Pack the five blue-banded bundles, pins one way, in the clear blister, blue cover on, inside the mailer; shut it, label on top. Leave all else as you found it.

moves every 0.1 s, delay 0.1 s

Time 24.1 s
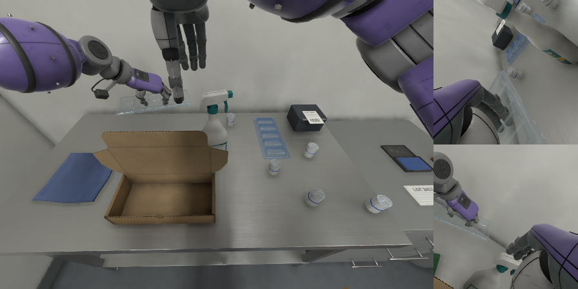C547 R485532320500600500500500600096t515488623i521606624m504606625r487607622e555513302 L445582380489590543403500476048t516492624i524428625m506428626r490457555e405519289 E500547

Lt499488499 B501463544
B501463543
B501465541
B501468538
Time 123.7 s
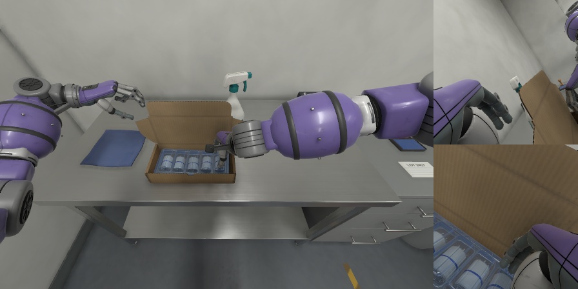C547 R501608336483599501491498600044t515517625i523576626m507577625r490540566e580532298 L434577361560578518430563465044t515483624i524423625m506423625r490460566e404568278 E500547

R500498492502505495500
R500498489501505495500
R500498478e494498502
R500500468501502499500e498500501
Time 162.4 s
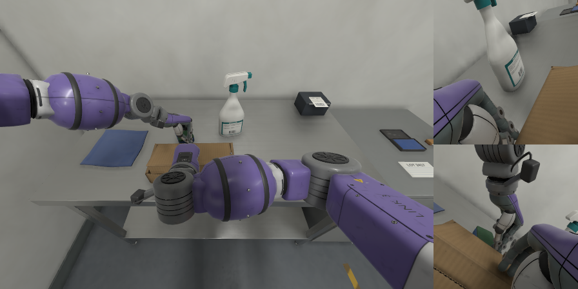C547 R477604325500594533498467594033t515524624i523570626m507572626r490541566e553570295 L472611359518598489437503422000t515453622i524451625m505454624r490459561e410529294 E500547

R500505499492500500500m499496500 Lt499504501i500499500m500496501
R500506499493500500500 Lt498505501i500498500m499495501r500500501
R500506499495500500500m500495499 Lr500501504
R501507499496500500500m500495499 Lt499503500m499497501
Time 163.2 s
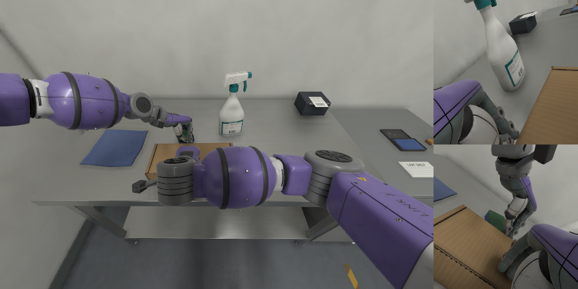C547 R477609324500598517497483598030t515524624i523570625m506568625r490541566e554571294 L472610359518598489437503422000t515454622i525450625m505452624r490459562e410528294 E500547

Lt499503500
Rm500499500
Li500501500m499500501r500500499
Rm500501500
Li501500500
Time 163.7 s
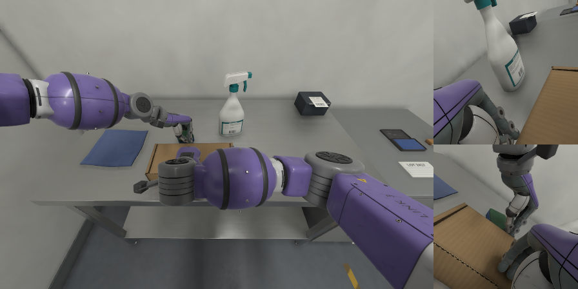C547 R477609324499598518497482598030t515524624i523570625m506568625r490541566e554571294 L472610359518598489437503422000t515455621i525451625m504453624r490459561e410528294 E500547

R500501500t500499500 L500499501
R500494500t500501500 L500491505
R500483500 L500481507
R500470501e498485508 L498468502i499498500m500495501
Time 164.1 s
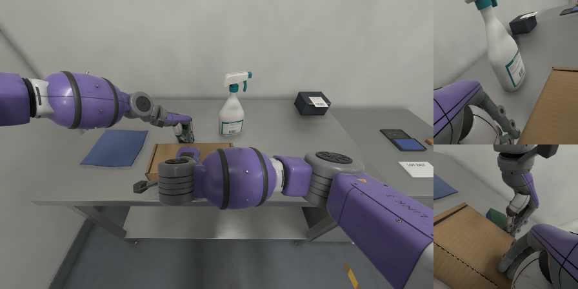C547 R477608324499598517497483598030t515524624i523570625m506569625r490541566e554570294 L472608360518598490437504422000t515455621i526451625m504454625r490459560e411527293 E500547

R504465502e501481509 L495462492500499499500t499503500
R520472507504499500500e519485505 L484467477500498496500
R537483512508498501500e541490498 L473480463500497493500m500498501
R548493516510498501500e555493491 L467489456500496492500t500495498i499504499m500503499
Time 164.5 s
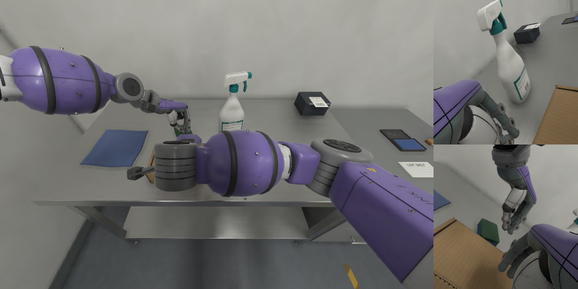C547 R483596326499598521497479598029t515525624i523570625m506569625r490541566e562564296 L468594355522597490439506421000t515457621i526449626m504449626r490459560e400518284 E500547

R551499517510497501500e559494484 L466493455499496491500t503479491i496512495m499511494
R552504517510497501500e560495477 L465496454499496491500t499507503i499499501m501498501r500501506
R553504518511497502500e559493471 L465496454499496491500t499510503
R553503518511497502500e556491467 L465495453500496491500t499510504i499497501
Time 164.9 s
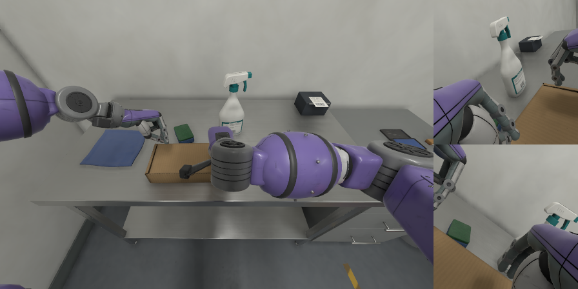C547 R504595334496593535493464593029t515525624i523570625m506569625r490541566e587561287 L454591336535593493446514417000t514453620i525450626m503451625r490460564e382521262 E500547

R553504517511497502500e551490464 L465496453500496491500t500505502
R550503516511498502500e543490464 L466496455499496491500t500502501m501500500
R546503515509498501500 L470496460499497492500t501500501i500501500
R537503513507498501500 L475497467499498494500t501499500m501501499
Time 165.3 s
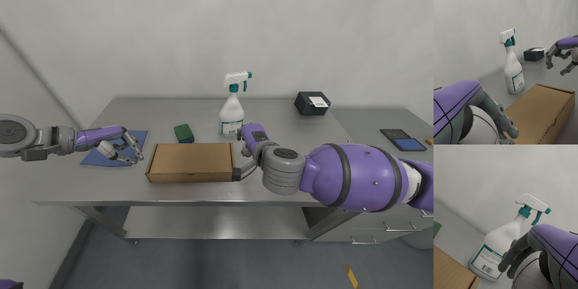C547 R525596342492587549491450586029t515525624i523570625m506569625r490541566e605557273 L440588317547588495453521414000t514462623i525448626m505448626r490460566e373534232 E500547

R525502509505498501500 L483499477499499496500t501498500
R513501505 L491500488t500497500
R505501502501500500500 L496501496500500499500
Lt500497501i499500500m500501500
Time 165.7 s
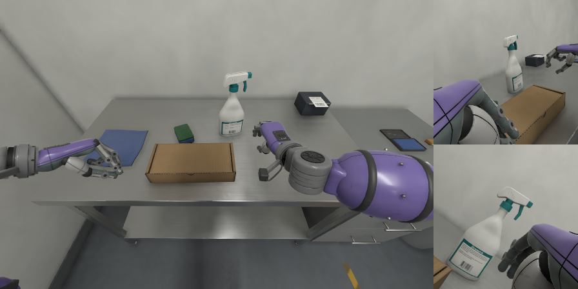C547 R534596345490583554489445583029t515525624i523570625m506569625r490541566e610555267 L435587309552586496456523413000t515460624i524449626m506449626r490460566e373540222 E500547

Lt501495498i498503498m500504498
Lt503479491i496511495m499512494r500500498
Lt503476489i497512494m499513493r500500497 B505496500
Lt503483493i498509496m500509495r500500497 B514489500
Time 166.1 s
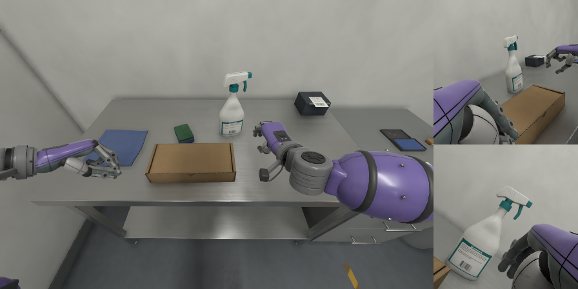C547 R534596345490583555489445583029t515525624i523570625m506569625r490541566e610556268 L434588309552585496456523413000t514457623i523451625m505451625r490460565e374540223 E500547

L501500502t501493497i499504498m501503498r500500497 B524481500
Lt500501500i499500500m500499500r500500497 B533474500
Lr500500497 B539470500
Li500501500r500499497 B543467500
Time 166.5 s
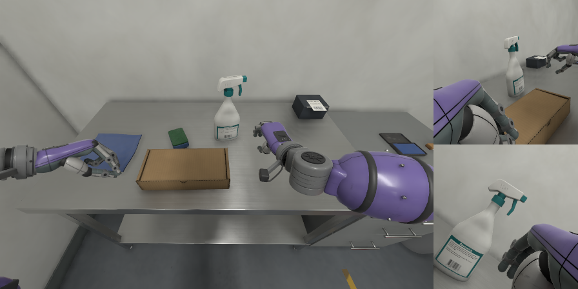C547 R534596345490583555489445583029t515525624i523570625m506569625r490541566e612556270 L434588309552585496456523413000t515458623i524450625m506450625r490460561e375540225 E500547

Lt500499499r500499499 B543467500
Lr500499500 B541468499
B535473499
Lm500501500 B529477500
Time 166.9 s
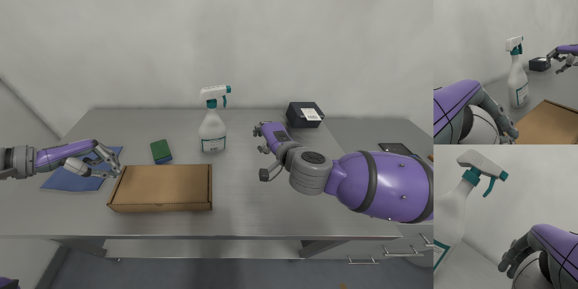C547 R534597345490583554489445583029t515525624i523570625m506569625r490541566e611556269 L434588309552585496456523413000t515458623i524450625m506450625r490459560e374540224 E500547

B520484500
B510492500
Lt500498500
Li499502499r500500501
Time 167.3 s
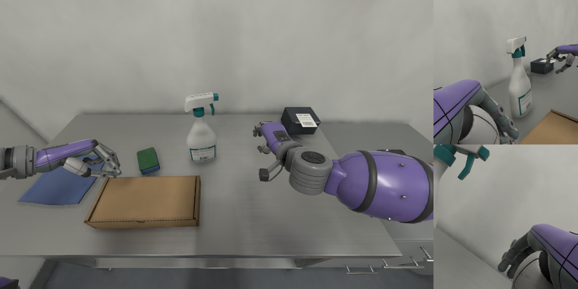C547 R534597345490583554489445583029t515525624i523570625m506569625r490541566e609555267 L434588309552585496456523413000t515458623i524450625m506450625r490459560e373540222 E500547

Lt500497500m500502499
L501500501
hold
hold
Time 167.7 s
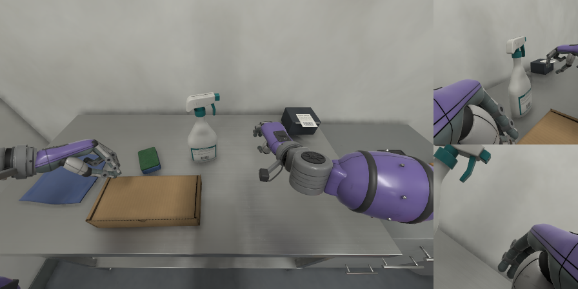C547 R534597345490583554489445583029t515525624i523570625m506569625r490541566e610556267 L434588309552585496456523413000t515458624i524450625m506450625r490459561e373540222 E500547

hold
R504489499500497498500
R510476497500494495500
R515464496501492493500
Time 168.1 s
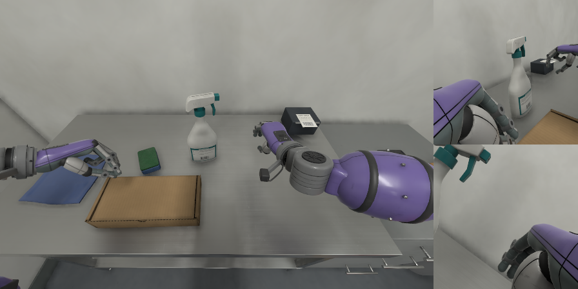C547 R536593345490583554486445582029t515525624i523570625m506569625r490541566e612552265 L434588309552585496456523413000t515458624i524450625m506450625r490459561e373540222 E500547

R517458494501490491500
R519454494500489491500
R521451496500488491500
R527455501502488492500
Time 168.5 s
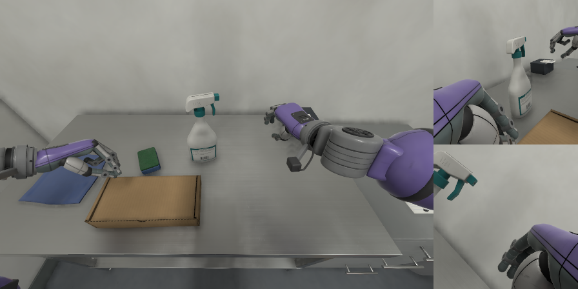C547 R543575342493584554467447578029t515525624i523570625m506569625r490541566e620539256 L434588309552585496456523413000t515458624i524450625m506450625r490459561e373540222 E500547

R533463507504490494500
R539474516506493498500
R544485524507495501500
R545496528507497504500
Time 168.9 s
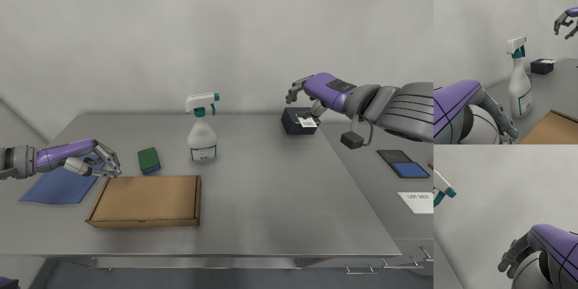C547 R557561347491581558454445569029t515525624i523570625m506569625r490541566e623534246 L434588309552585496456523413000t515458624i524450625m506450625r490459561e373540222 E500547

R546501530508498506500
R544509529509499507500
R541516526509500507500
R528519517507501506500
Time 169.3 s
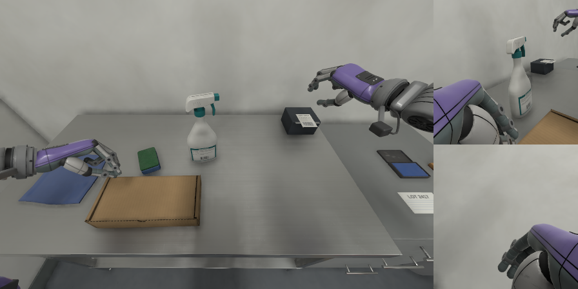C547 R576563359483572567457433561029t515525624i523570625m506569625r490541566e623536245 L434588309552585496456523413000t515458624i524450625m506450625r490459561e373540222 E500547

R516517509504502504500
R511516505503502504500
R510514505503502504500e497522498
R510517505503502504500
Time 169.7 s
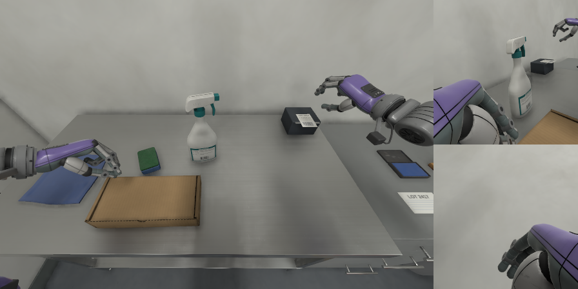C547 R583570363480566572463427557029t515525624i523569625m506569625r490541566e622544246 L434588309552585496456523413000t515458624i524450625m506450625r490459561e373540222 E500547

R509522504503503504500
R509534503504505506500
R511546502505506508500
R513550502505506509500
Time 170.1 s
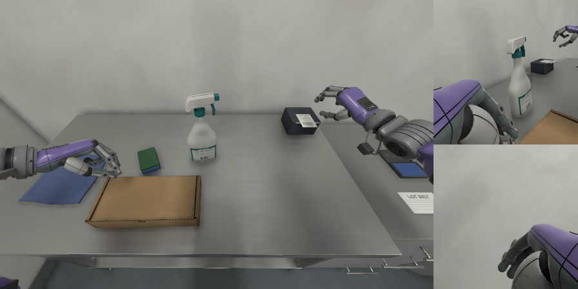C547 R587581365479561576472421555029t515525624i523569625m506569625r490541566e618559245 L434588309552585496456523413000t515458624i524450625m506450625r490459561e373540222 E500547

R511542502505506508500
R507534501504505506500
R504524501502503504500
R502511501501501502500
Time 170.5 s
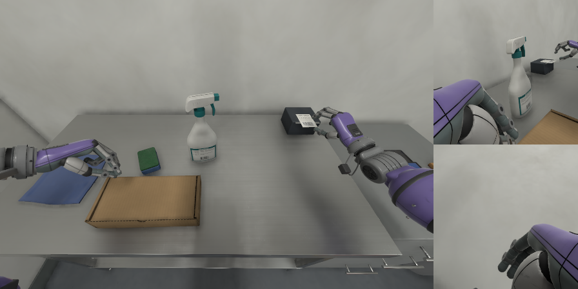C547 R591597366478554581485416552029t515525624i523569625m506569625r490541566e613571245 L434588309552585496456523413000t515458624i524450625m506450625r490459561e373540222 E500547

hold
hold
hold
R504504507
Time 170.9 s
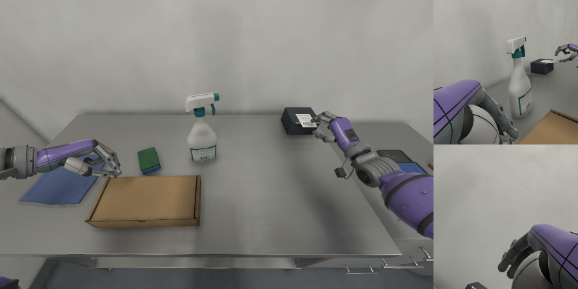C547 R591599366478553582486415551029t515525624i523569625m506569625r490541566e612571246 L434588309552585496456523413000t515458624i524450625m506450625r490459561e373540222 E500547

R508509515
R507513521
R504514521
R501512517
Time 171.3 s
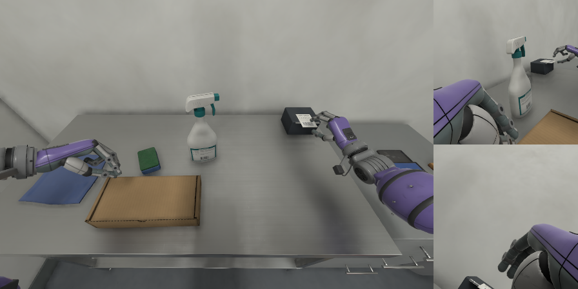C547 R593603372478553582486415551029t515525624i523569625m506569625r490541566e608572254 L434588309552585496456523413000t515458624i524450625m506450625r490459561e373540222 E500547

R500510513
R500506507
hold
hold
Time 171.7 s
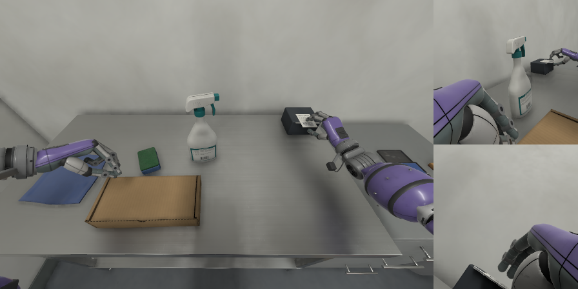C547 R594607377478553582486415551029t515525624i523569625m506569625r490541566e605573259 L434588309552585496456523413000t515458624i524450625m506450625r490459561e373540222 E500547

hold
Rt500504501i500495500m500496501
hold
Rt500504500i500495500m500495500
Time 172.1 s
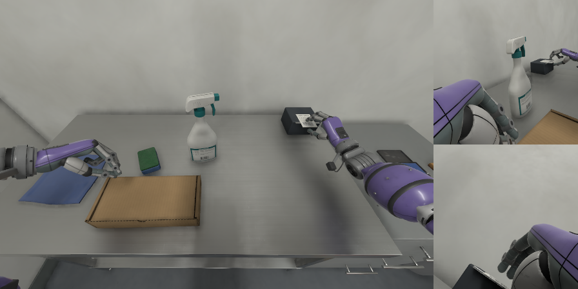C547 R594607377478553582486415551024t515527625i523566625m506566626r490541566e605573259 L434588309552585496456523413000t515458624i524450625m506450625r490459561e373540222 E500547

Rt500506500i500495500m500494500
Ri500495500m500494500
Rt499505500i500495500m500495500
Rt499505500i500494500m500494500
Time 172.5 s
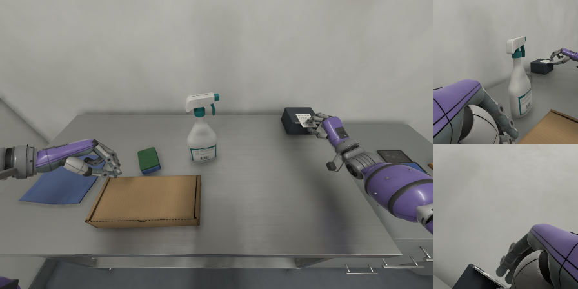C547 R594607377478553582486415551012t515533625i523560626m506559626r490541566e605573259 L434588309552585496456523413000t515458624i524450625m506450625r490459561e373540222 E500547

Rt500506500i500494500m500494500
Rt500506500i500494500m500494500
Rt500506500i500494500m500495500
Rt500503499i500498499m500498499e501497502
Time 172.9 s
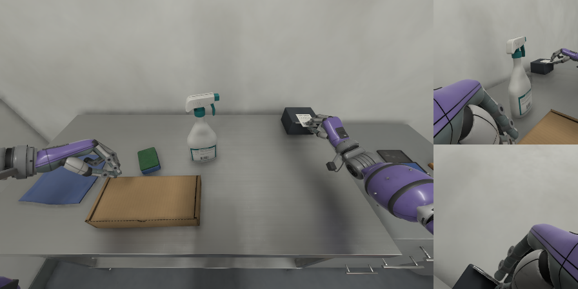C547 R594606377478553582486415551002t515537625i524554626m506554627r490541566e605573259 L434588309552585496456523413000t515458624i524450625m506450625r490459561e373540223 E500547

Rt501509497i499496498m499495497r500500499e503494504
Rt502515494i498493496m499493495r500500497e503492505
Rt502517493i498491496m499491495e504491505
R500500499i498490496r500500497
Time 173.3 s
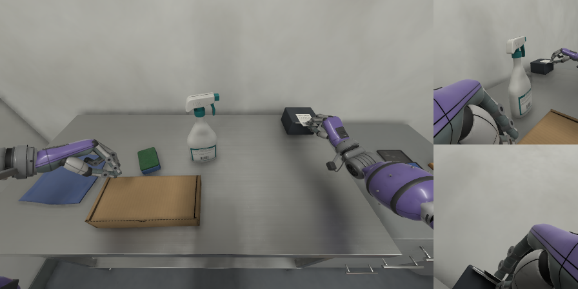C547 R594606377478553582486415551000t515541624i524554625m506554625r490541564e607570260 L434588309552585496456523413000t515458624i524450625m506450625r490459561e373540223 E500547

R500496493r500500497e509492493
R500489485t502513495e515489483
R501481476r500500497e520486474
R500476471500500500500m500492496e521484468
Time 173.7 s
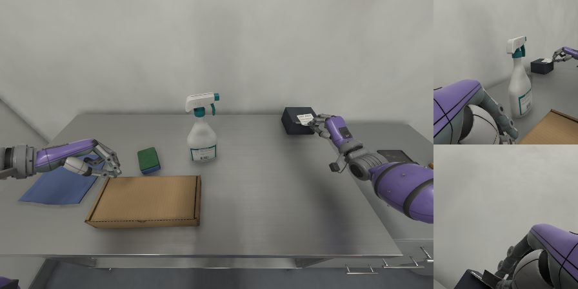C547 R594602371478553582486415551000t515542623i524552625m506553625r490541560e612566254 L434587309552585496456523413000t515458624i524450625m506450625r490459561e373540222 E500547

R495475466500501499500r500501497e521480463
R488477461499502497500e520477462
R476487464498504493500e514484468
R466498468497505490500r500501498e508490478
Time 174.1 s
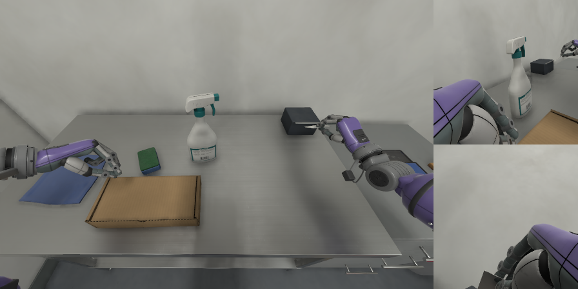C547 R589593356484555582484417553000t515542623i524552625m507552625r490542557e620558239 L434588309552585496456523413000t515458624i524450625m506450625r490459561e373540223 E500547

R459505470496506489500e504494488
R457507469495508487500e502496495
R454511467494508487500
R453511467494508487500
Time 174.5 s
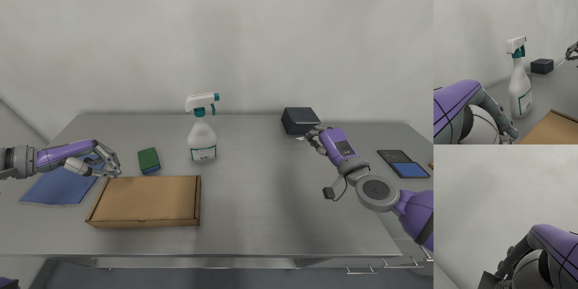C547 R572596343503562578476424561000t515542623i524552625m507552625r490542556e621557236 L434588309552585496456523413000t515458624i524450625m506450625r490459561e373540222 E500547

R453508471496506490500
R451505474497503493500
R451502478
R448500480500499501500
